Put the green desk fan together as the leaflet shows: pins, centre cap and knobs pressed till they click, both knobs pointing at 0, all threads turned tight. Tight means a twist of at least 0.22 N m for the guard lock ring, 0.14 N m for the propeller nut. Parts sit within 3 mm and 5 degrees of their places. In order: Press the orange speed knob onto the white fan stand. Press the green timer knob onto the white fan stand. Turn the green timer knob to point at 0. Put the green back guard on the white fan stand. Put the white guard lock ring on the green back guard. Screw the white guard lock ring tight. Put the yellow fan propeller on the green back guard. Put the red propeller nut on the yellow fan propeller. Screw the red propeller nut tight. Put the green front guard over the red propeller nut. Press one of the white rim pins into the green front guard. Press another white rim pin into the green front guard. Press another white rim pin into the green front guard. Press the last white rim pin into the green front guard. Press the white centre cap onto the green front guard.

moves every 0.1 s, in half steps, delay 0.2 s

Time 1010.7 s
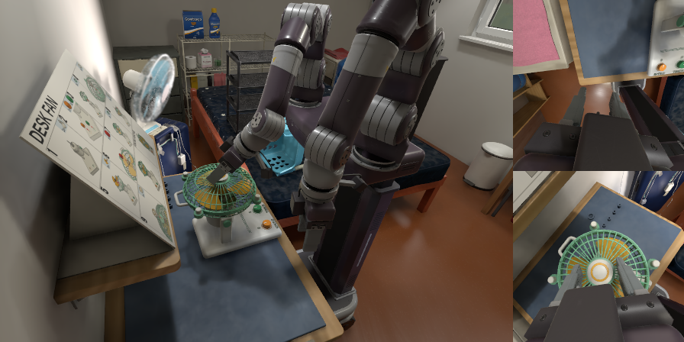C535 R479624416445580523538500593064e530530451 L534622358500600500494500600045e561508387

R510456591500500500500
R511458613
R511464621
R507474616
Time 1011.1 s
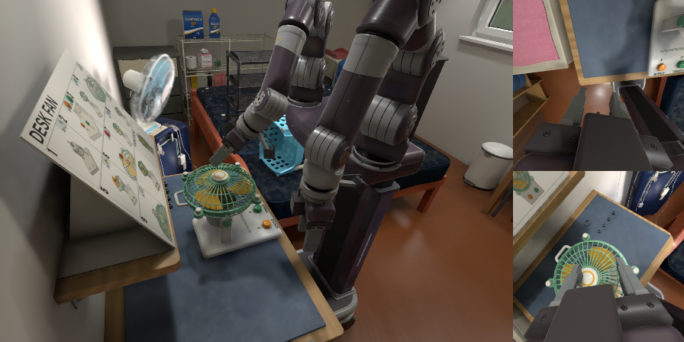C535 R481613431445580522537500593064e534518468 L534622358500600500494500600045e561508387

R502488600
R494500580
R490510552
R489514528
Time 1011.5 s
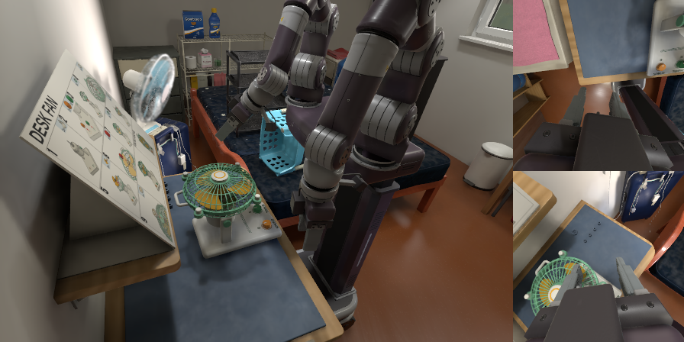C535 R482609454445581521537501593064e538511482 L534622358500600500494500600045e561508387

R493510514
R498504506500500500500
hold
R502498502
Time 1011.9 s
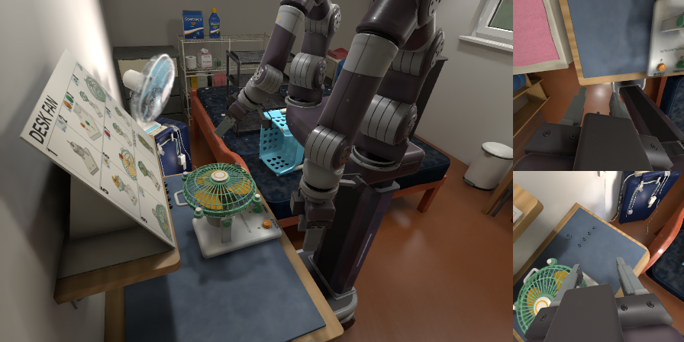C535 R479612459445580522538500593064e537511482 L534622358500600500494500600045e561508387

hold
hold
hold
hold
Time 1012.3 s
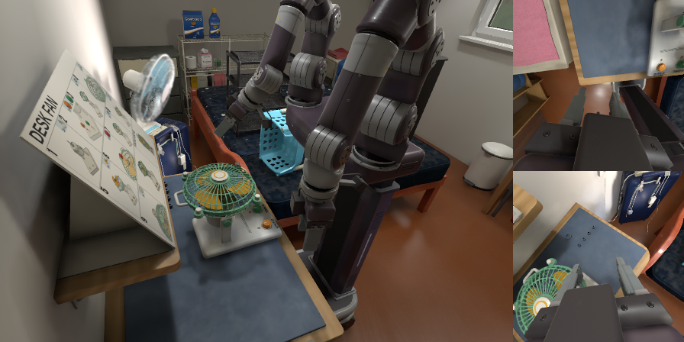C535 R479611459445581522538500593064e537511482 L534622358500600500494500600045e561508387

hold
hold
hold
hold
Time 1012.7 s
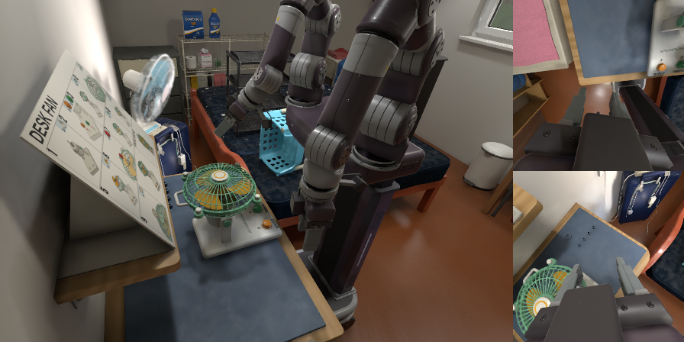C535 R479612459445580522538500593064e537511482 L534622358500600500494500600045e561508387

hold
hold
hold
hold
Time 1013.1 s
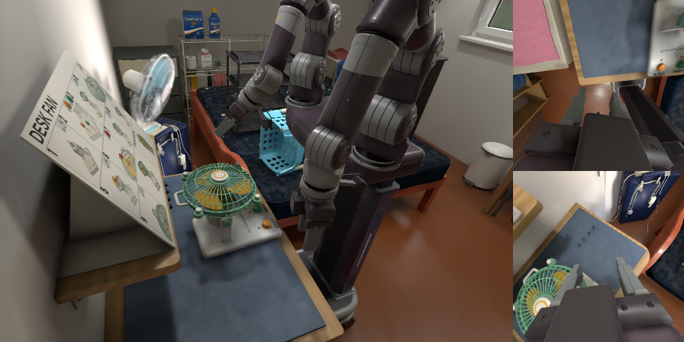C535 R479611459445580522538500593064e537511482 L534622358500600500494500600045e561508387

done
